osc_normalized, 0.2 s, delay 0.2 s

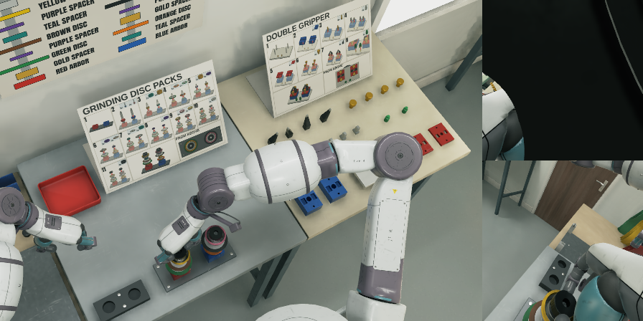R 561 56 150, -1 -1 -100, -6 100 -1, 17, tips 24 32 133, 27 83 135, 8 56 78. L 679 307 215, 0 0 -100, 41 91 0, 29, tips 24 -24 133, 25 -92 135, 9 -54 92. Base. Camera 86 334 1676, 36 -33 -87, -50 -86 11

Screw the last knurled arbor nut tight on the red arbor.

[0.000, -0.006, -0.006, 0.002, 0.000, -0.305, 0.98, 0.000, 0.000, 0.000, 0.000, 0.000, 0.000, 0.000, 0.000, 0.000, 0.000, 0.000, 0.000, 0.000, 0.000, 0.000, 0.52, 0.000, 0.000, 0.000, 0.000, 0.000, 0.000, 0.000, 0.000, 0.000, 0.000, 0.000, 0.000]
